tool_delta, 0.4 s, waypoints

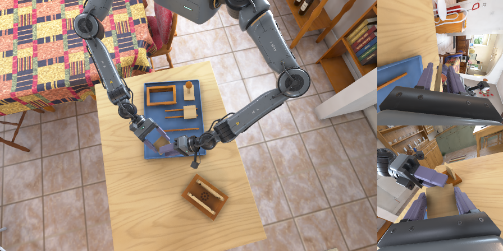R -124 908 201, 69 29 -66, -72 24 -65, 66. L -106 904 167, -89 42 -15, -44 -88 18, 34. Base. Camera 1079, 0 95 30, 100 0 0

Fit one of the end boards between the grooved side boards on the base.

R500500500500500500514 L500500500501500499466 B500500500
